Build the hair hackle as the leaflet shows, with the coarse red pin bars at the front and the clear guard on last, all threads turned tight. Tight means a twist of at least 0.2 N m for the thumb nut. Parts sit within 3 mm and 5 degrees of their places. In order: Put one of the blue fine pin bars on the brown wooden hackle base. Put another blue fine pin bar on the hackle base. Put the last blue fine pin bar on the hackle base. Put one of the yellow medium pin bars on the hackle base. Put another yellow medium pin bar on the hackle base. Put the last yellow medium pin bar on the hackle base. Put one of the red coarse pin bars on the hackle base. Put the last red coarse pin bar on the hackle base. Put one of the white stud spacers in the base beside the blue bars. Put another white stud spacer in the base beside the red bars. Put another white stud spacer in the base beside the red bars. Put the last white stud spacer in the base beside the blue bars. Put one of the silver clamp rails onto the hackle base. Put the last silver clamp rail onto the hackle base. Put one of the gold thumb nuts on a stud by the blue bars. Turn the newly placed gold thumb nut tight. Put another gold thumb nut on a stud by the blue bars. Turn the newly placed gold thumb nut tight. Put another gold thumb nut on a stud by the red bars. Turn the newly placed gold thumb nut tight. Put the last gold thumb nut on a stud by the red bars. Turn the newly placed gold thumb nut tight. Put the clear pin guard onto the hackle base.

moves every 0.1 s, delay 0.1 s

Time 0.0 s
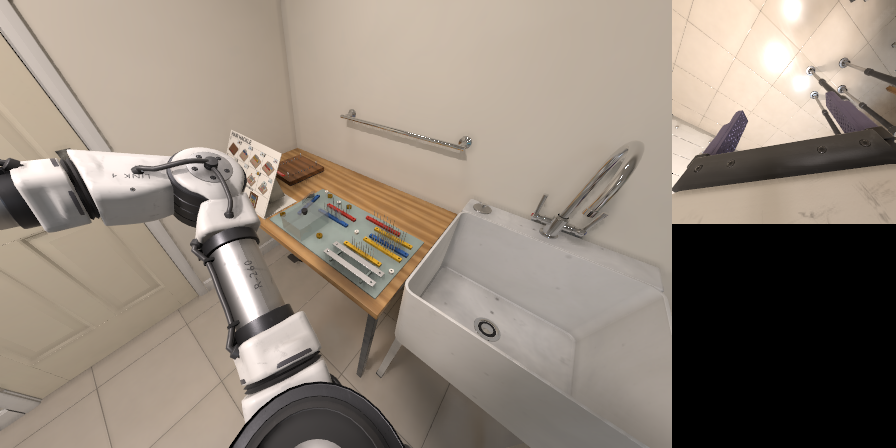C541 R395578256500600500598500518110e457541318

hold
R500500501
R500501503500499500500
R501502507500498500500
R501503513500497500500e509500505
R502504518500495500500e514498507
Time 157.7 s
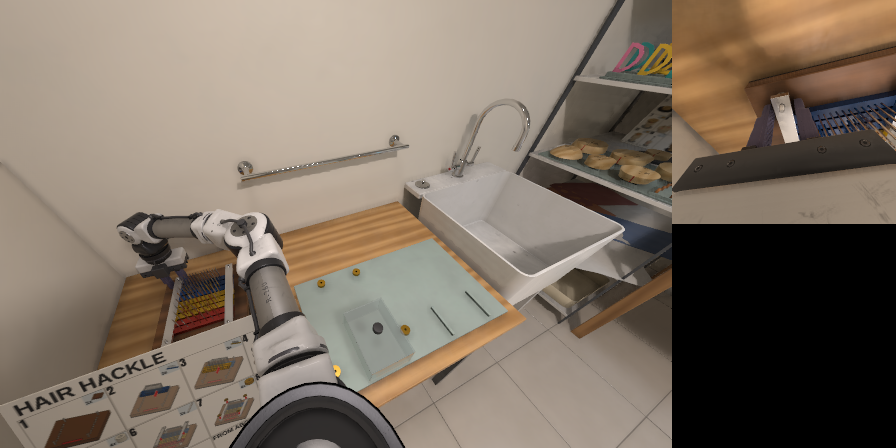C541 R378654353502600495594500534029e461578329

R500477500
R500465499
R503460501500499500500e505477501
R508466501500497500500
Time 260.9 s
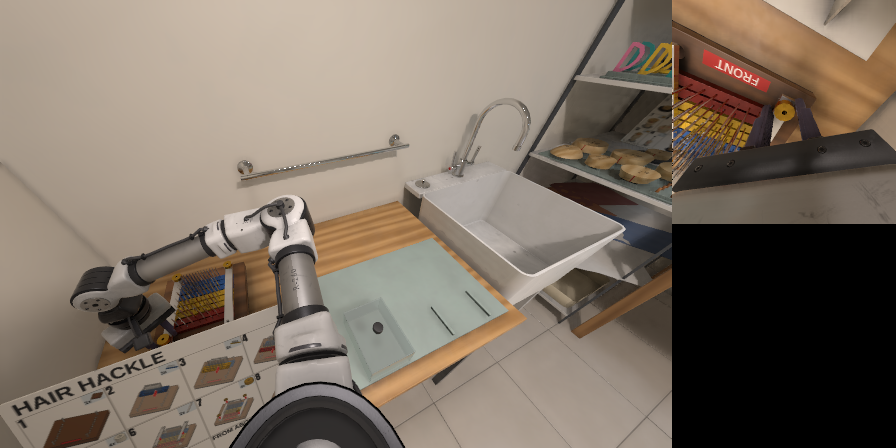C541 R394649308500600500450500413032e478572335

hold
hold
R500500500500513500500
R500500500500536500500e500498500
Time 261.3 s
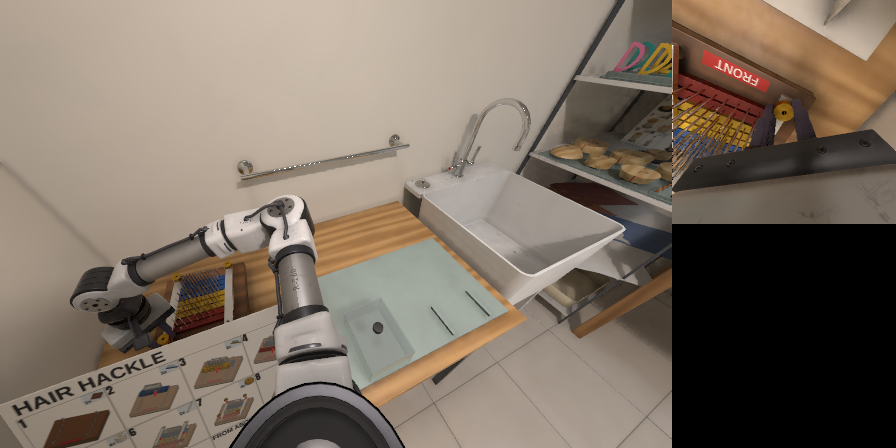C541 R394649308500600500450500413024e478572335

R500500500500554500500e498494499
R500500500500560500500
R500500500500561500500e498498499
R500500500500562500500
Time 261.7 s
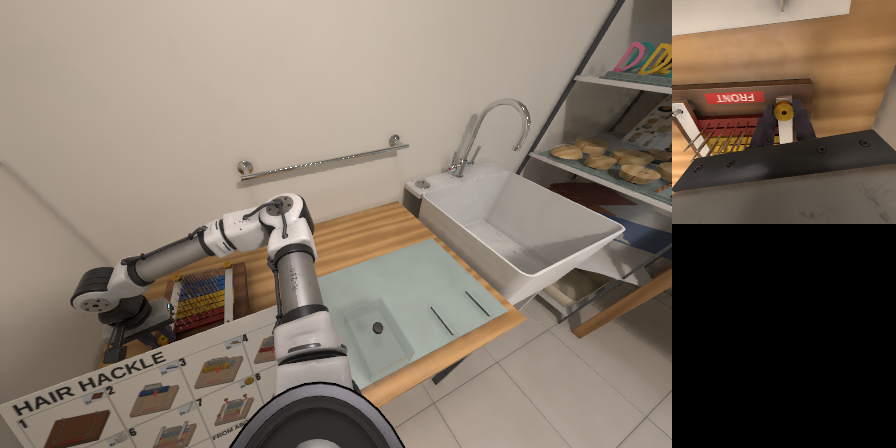C541 R394649308500600500409500459024e478571335

R500500500500562500500e500498500
R500500500500561500500e500497500
R500500500500561500500e498494499
R501500500499562500500
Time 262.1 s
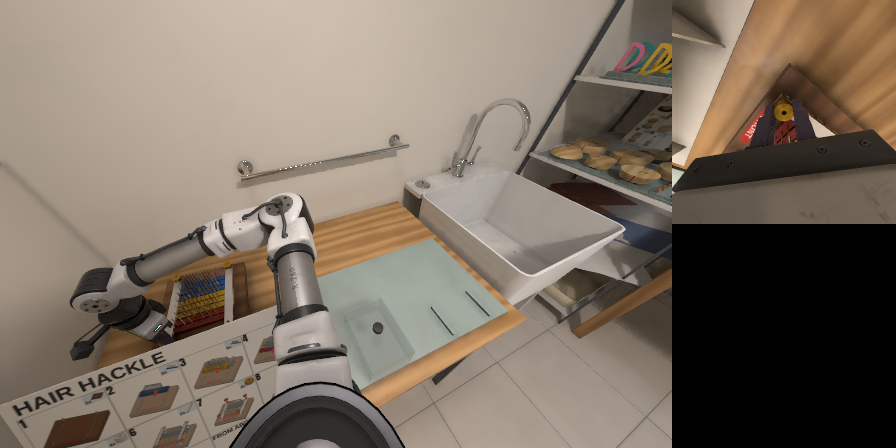C541 R394649308500600500409500541024e478570335

R501500500499562500500e501498500
R501500500499562500500e498497499
R501500500500561500500
R501500500499561500500e498497499
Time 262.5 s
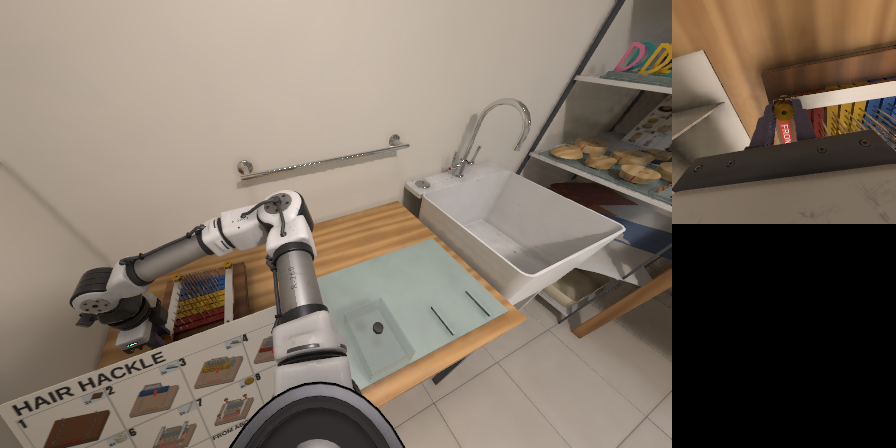C541 R394649308500600500471500596024e478569334

R501501500499561500500
R501501499499562500500e499494499
R501501499499562500500
R501501499499562500500e499495499
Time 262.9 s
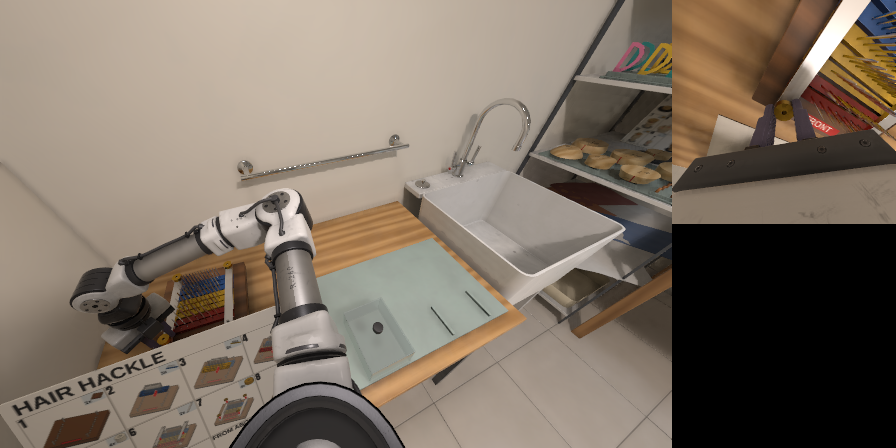C541 R394649309500600501553500585024e477567334

R501501499499561500500
R501501499499561500500e499495499
R501501499499562500500
R500501499499562500500e499495499
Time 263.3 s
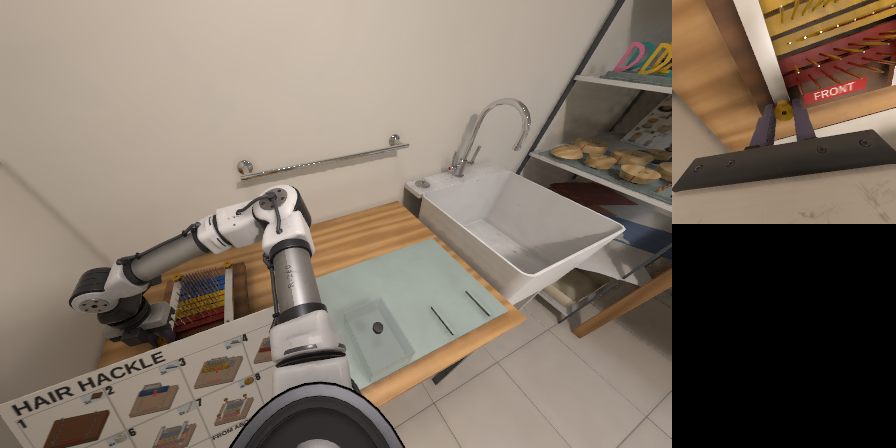C541 R394649309500600501599500516024e477565334

R500501499499561501500
R500501499499561501500e500495499
R500501499499549501500
R500501499500527500500
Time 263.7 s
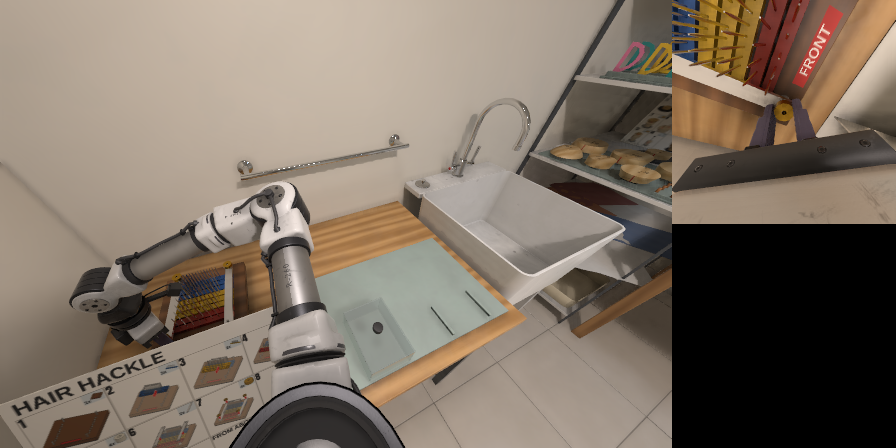C541 R394649309500600500577500437024e476563333

hold
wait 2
R500501499500499500510
R500501499500499500507
hold
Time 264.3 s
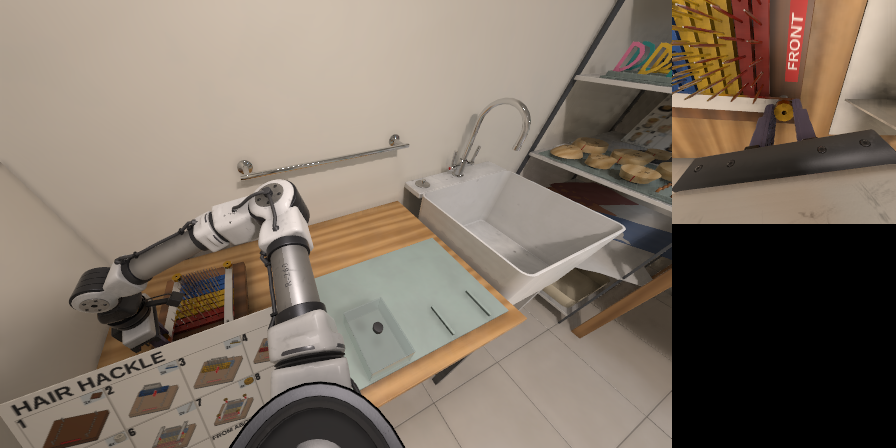C541 R394649309500600500560500420024e476562333

hold
hold
hold
R500499500500487501500
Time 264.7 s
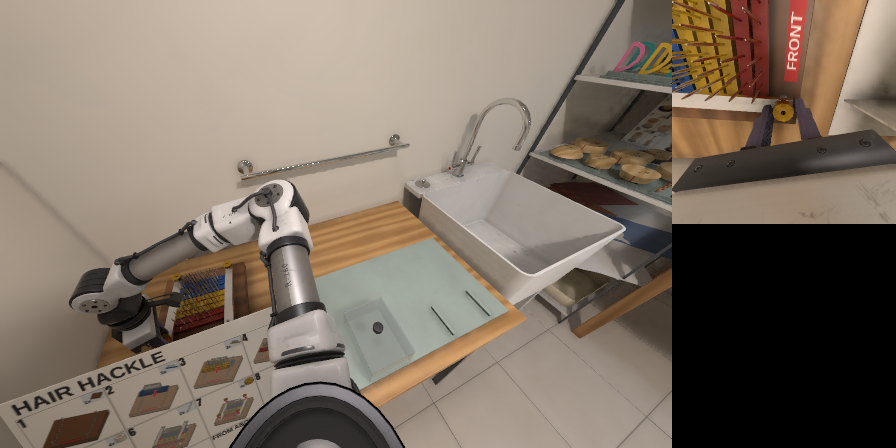C541 R394649308500600500560500420031e476563333

R500499500500465500500e501503501
R500500500500447500500e501504501
R499500500500440500500
R500501500500439500500e501505501
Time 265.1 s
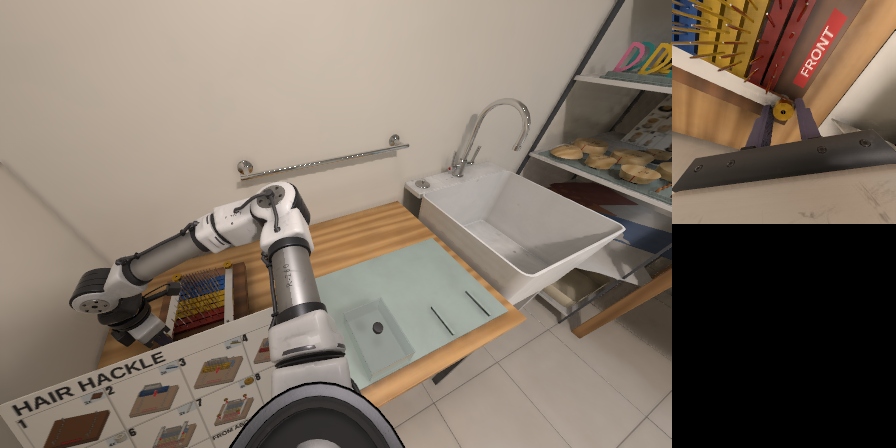C541 R394649308500600500592500460031e476564334

R500500500500439500500
R500500500500439500500e502502501
R500500500500439500500
R500500500500439500500e499503500
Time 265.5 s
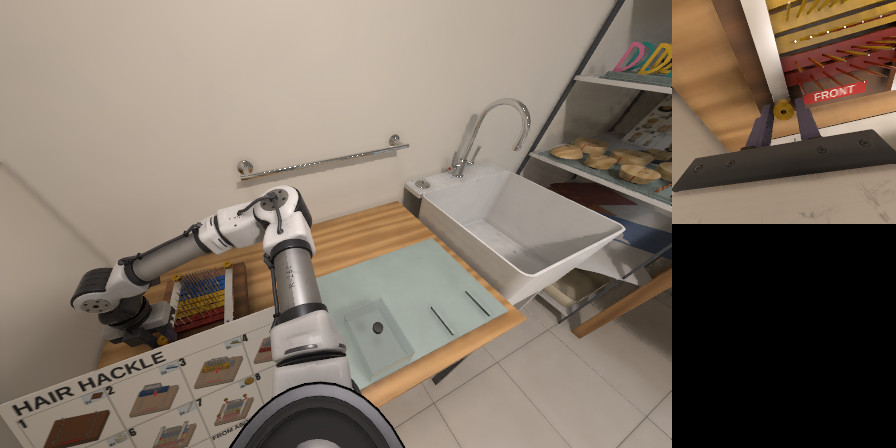C541 R394649308500600500591500542031e477566334

R500500500500439500500
R500500501501439500500e499503500
R500500500501439500500
R500500500500438500500e499503500
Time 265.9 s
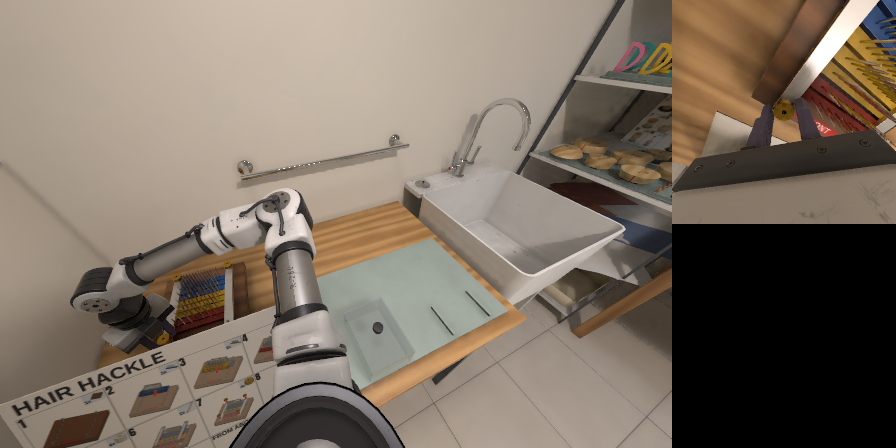C541 R394649308500600500519500598031e477568334

R500500500500439500500
R500500500500439500500e500500500
R500500500500439500500
R500500500500439500500e500501500
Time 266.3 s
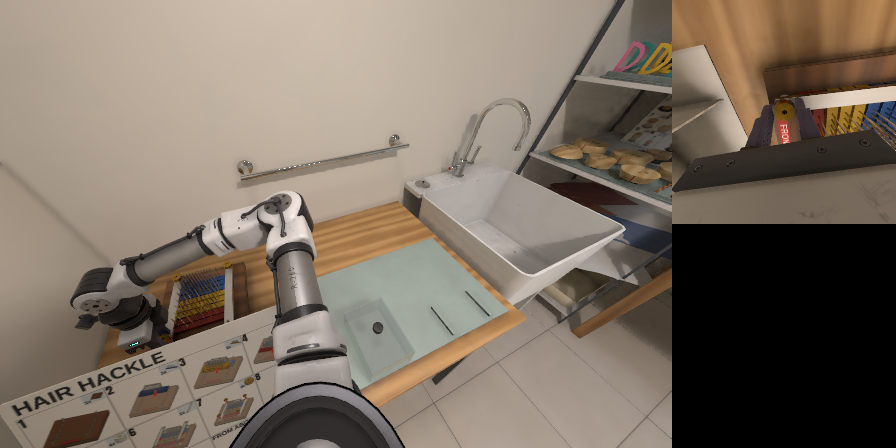C541 R394649308500600500447500585031e478569334

R500501500500439500500
R500500500501439500500e500500500
R500500500501439500500
R500500500500439500500e500500500
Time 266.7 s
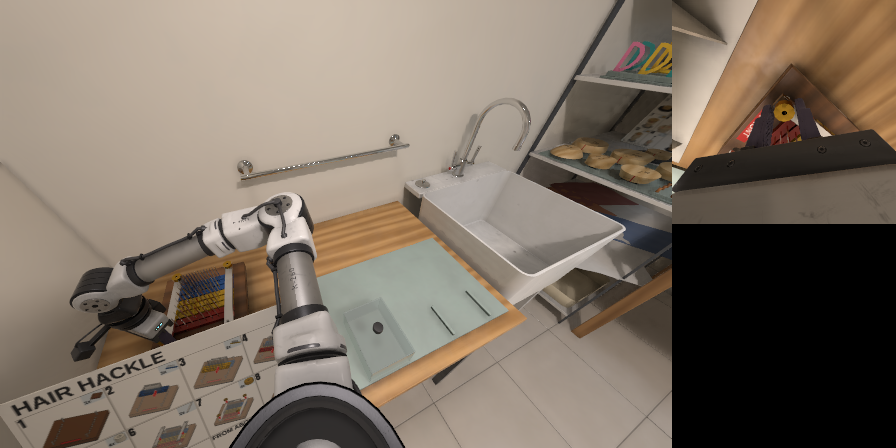C541 R394649308500600500401500517031e478570335

R500500500500439500500
R500500501500439501500e500501500
R500500500500439501500
R500500500500439500500e500500500
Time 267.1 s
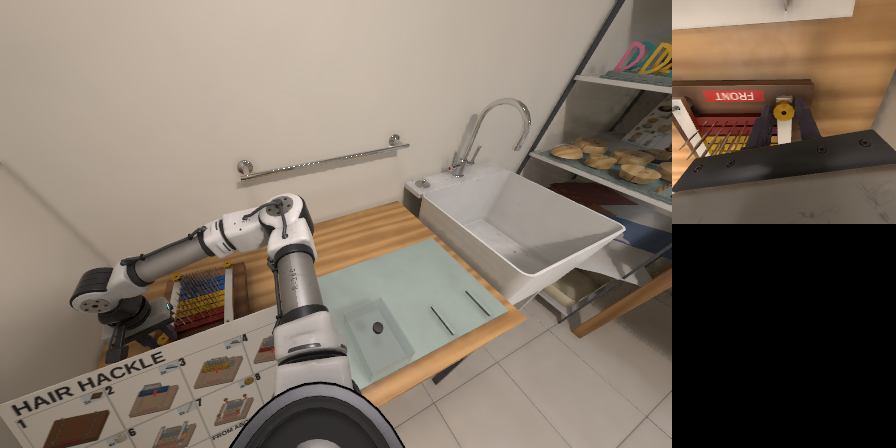C541 R394649308500600500422500438031e478571335

R500500500500439500500
R500500500500451500500
R500500500500474500500
R500500500
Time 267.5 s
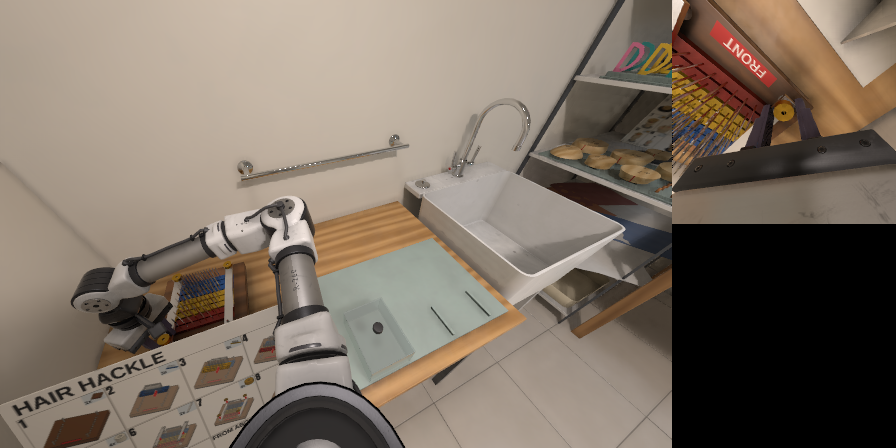C541 R394649308500600500484500401031e478572335

hold
R500500500500500500500
hold
hold
R500500500500500500469
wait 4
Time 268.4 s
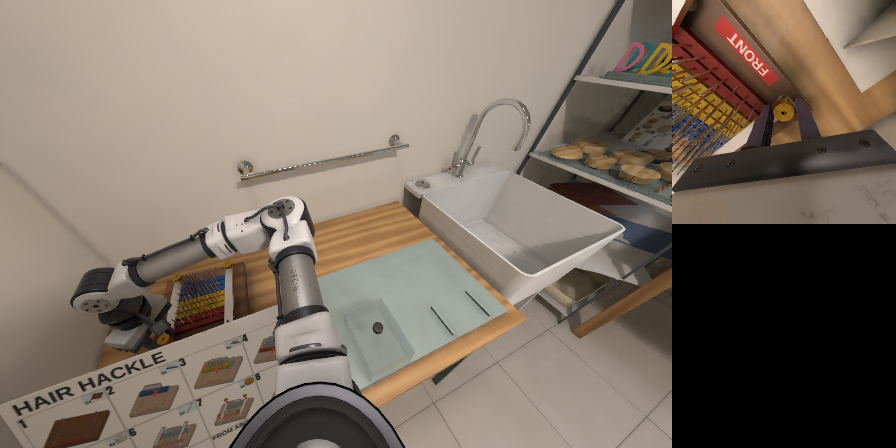C541 R394649308500600500487500401027e478573335

hold
R500500500500504500500
R500500500500523500500e501495500
R500499500500545500500
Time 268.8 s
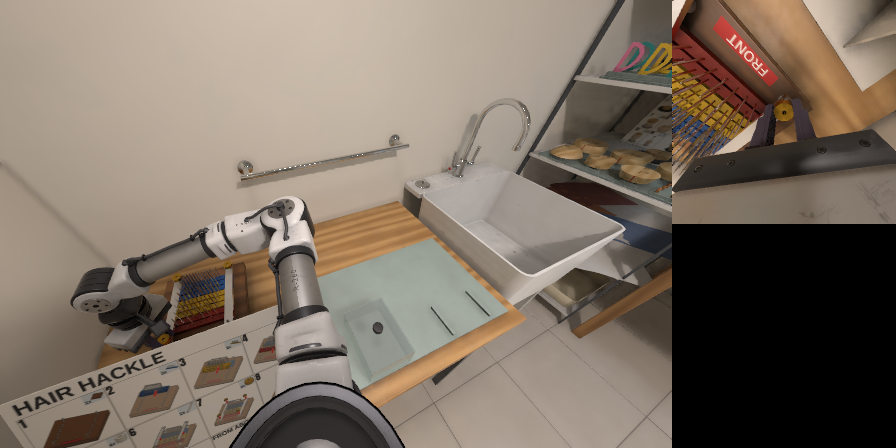C541 R394649308500600500482500402024e478573335

R500499500500558500500e501496500
R500499500500561500500
R500500500500561500500e501495500
R500500500500561500500
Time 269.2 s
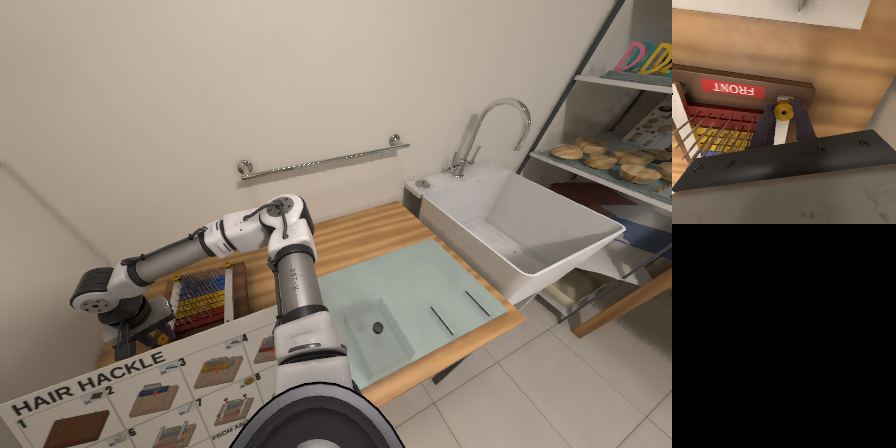C541 R394649308500600500418500443024e478571335

R500500500500561500500e501495500
R500500500500562500500
R500500500500562500500e501496500
R500500500499561500500
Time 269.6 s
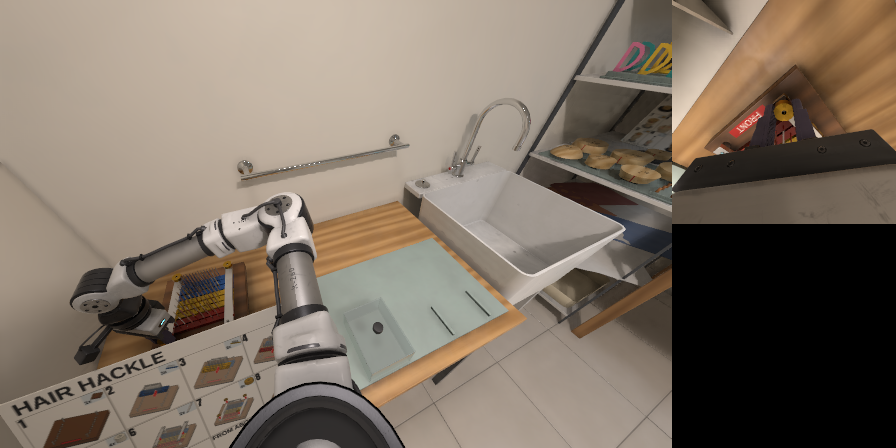C541 R394649308500600500403500524024e478570335

R500500500499561500500e501496500
R500500500500561500500
R500500500500561500500e501496500
R500500500500561500500
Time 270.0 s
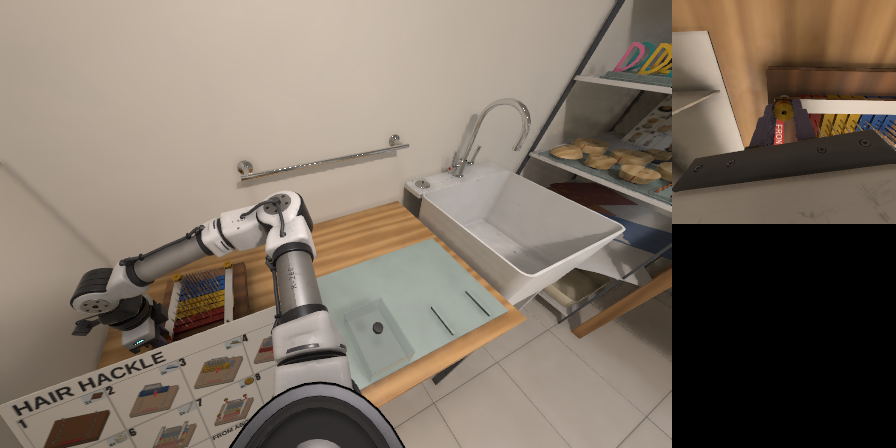C541 R394649308500600500453500588024e477569334

R501500500500561500500e501497500
R500500500500561500500e501495500
R500500500500561500500
R500500500500562500500e499494499
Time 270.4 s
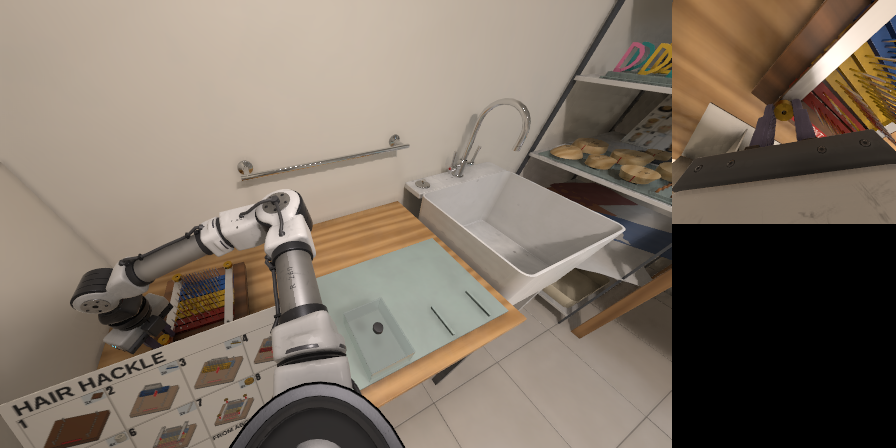C541 R394650308500600500535500594024e477568334

R500500500500562500500
R501500500500561500500e500493499
R500500500500561501500
R500500500500561501500e499495499
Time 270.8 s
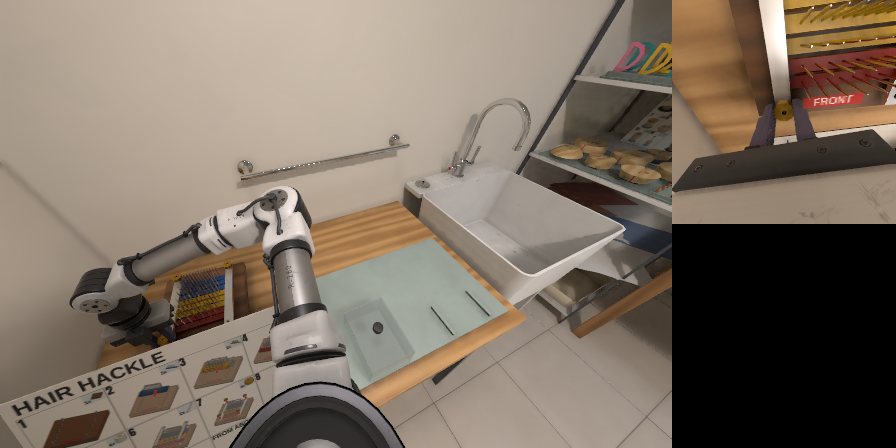C541 R394649308500600500593500536024e477566334

R500500499500561500500
R500500499500561500500e499494499
R500500500500561501500
R500500500500557501500e500493499
